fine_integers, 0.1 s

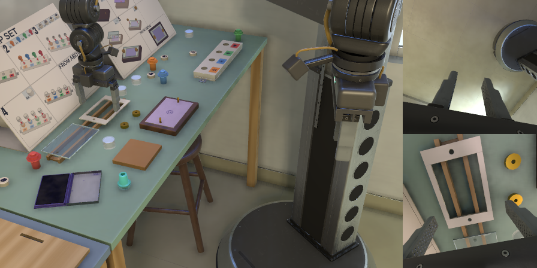R 490 -385 59, -1 0 -100, -56 83 1, 108. L 382 418 351, 0 0 -100, -68 -74 0, 40. Base. Camera 866 804 781, -43 -70 -57, -84 54 -3
48990,-38529,5936,9242,-29949,-94,10819,38193,41800,35068,-29265,11416,17,3988,0,0,0

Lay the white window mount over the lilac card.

49416,-38930,5726,9239,-29986,-22,10819,38180,41860,35056,-29268,11418,12,3988,2,0,-1
